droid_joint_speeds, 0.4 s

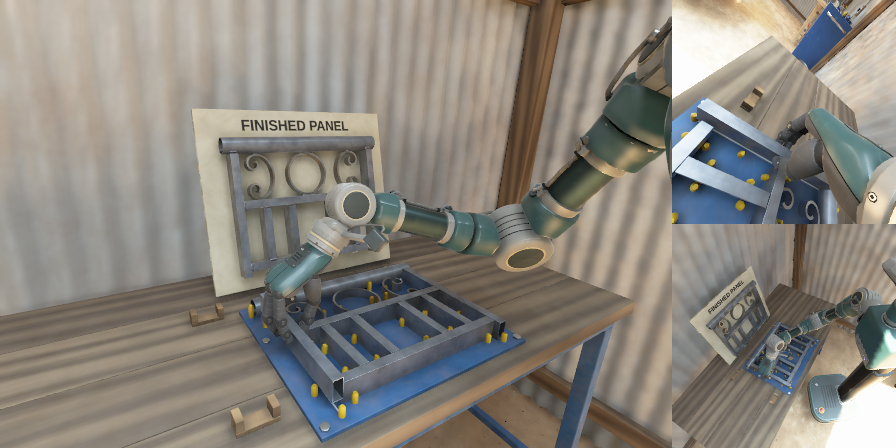R joints 24 23 -34 98 45 -69 -20, 520 -25 61, 1 0 -100, 58 81 1, 12, tips 15 31 125, 24 58 126, 6 59 126, -10 43 56, -22 42 51. Torso joints 750. Base. Camera 265 415 400, 37 -88 -30, -92 -40 3

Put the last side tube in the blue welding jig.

[-0.04, 0.01, 0.00, -0.03, 0.00, 0.06, -0.03, 1.00, 0.000, 0.000, 0.000, 0.000, 0.000, 0.000, 0.000, 0.000, 0.000, 0.000, 0.000, 0.000, 0.000, 0.000, 0.000, 0.000, 0.000, 0.000, 0.000]
